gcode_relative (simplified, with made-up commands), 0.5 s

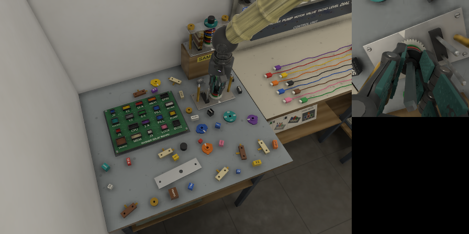R 747 -325 883, -1 0 -100, 89 46 -1, 21. Base. Camera 396 245 1679, 39 -38 -84, -71 -70 -2

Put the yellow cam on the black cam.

G91 G1 X0.1 Y0.4 Z28.4 A0.0 B0.0 C0.0 S26.1
